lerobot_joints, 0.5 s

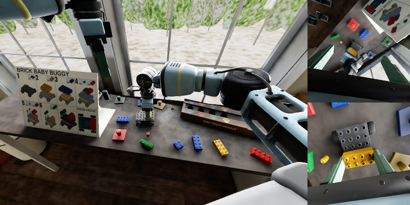R joints 119 17 -100 71 -87 80 -21, 598 -92 853, 0 2 -100, 97 -26 0, 62. L joints 147 5 -98 54 115 -103 150, 579 49 1139, 0 1 -100, 98 19 1, 110. Torso joints 382. Base. Camera 203 -20 1291, 72 -18 -67, -25 -97 0
{"right_j1.pos": 118.8, "right_j2.pos": 17.3, "right_j3.pos": -99.6, "right_j4.pos": 71.4, "right_j5.pos": -86.5, "right_j6.pos": 80.0, "right_j7.pos": -21.1, "right_grip.pos": 57, "left_j1.pos": 147.1, "left_j2.pos": 5.5, "left_j3.pos": -97.9, "left_j4.pos": 53.8, "left_j5.pos": 115.4, "left_j6.pos": -102.8, "left_j7.pos": 149.8, "left_grip.pos": 100, "t1.pos": 381.8, "forward.pos": 0.0, "left.pos": 0.0, "turn_left.pos": 0.0}

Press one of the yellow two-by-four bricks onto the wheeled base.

{"right_j1.pos": 119.0, "right_j2.pos": 16.9, "right_j3.pos": -99.2, "right_j4.pos": 70.8, "right_j5.pos": -85.9, "right_j6.pos": 80.8, "right_j7.pos": -21.3, "right_grip.pos": 48, "left_j1.pos": 147.1, "left_j2.pos": 5.4, "left_j3.pos": -97.9, "left_j4.pos": 53.7, "left_j5.pos": 115.4, "left_j6.pos": -102.8, "left_j7.pos": 149.8, "left_grip.pos": 100, "t1.pos": 382.0, "forward.pos": 0.0, "left.pos": 0.0, "turn_left.pos": 0.0}
